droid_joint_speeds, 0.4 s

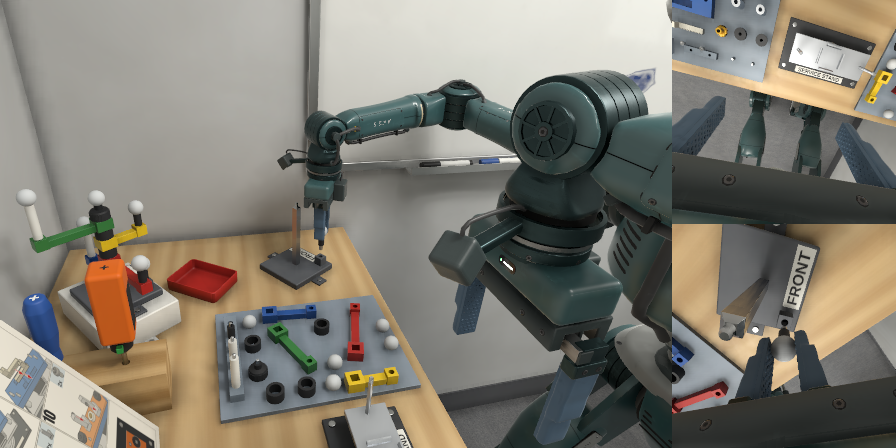R joints 117 80 -121 95 -86 85 43, 413 -484 95, 0 0 -100, -49 -87 0, 22. L joints 117 27 -92 98 -65 97 -108, 414 78 271, 0 0 -100, 0 -100 0, 110. Torso joints 332. Base. Camera 645 306 555, -28 -84 -47, -96 29 5

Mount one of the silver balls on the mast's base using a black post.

[-0.10, -0.01, -0.03, -0.02, -0.02, -0.13, -0.01, 1.00, 0.00, 0.00, 0.00, 0.00, 0.00, 0.00, 0.00, 0.00, 0.000, 0.000, 0.000, 0.000]
